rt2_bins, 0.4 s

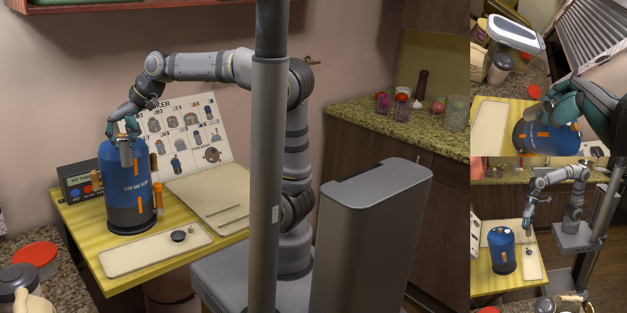R 410 226 328, 0 0 -100, 62 79 0, 22, tips 13 22 105, 20 55 105, 5 57 106. Base. Camera -489 519 718, 74 -52 -43, -57 -82 0

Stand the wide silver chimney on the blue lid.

0 192 105 156 127 128 115 233 128 128 128 128 128 128 128 128 128 128 128 128
